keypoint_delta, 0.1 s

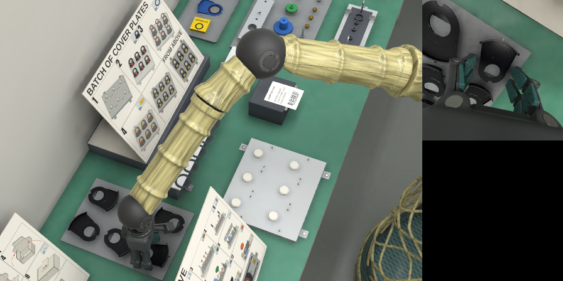R -240 1684 732, 0 100 -1, -19 -1 -98, 73. Base. Camera 1716, -3 84 54, 100 4 0

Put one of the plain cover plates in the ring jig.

R500500500496500482503500519
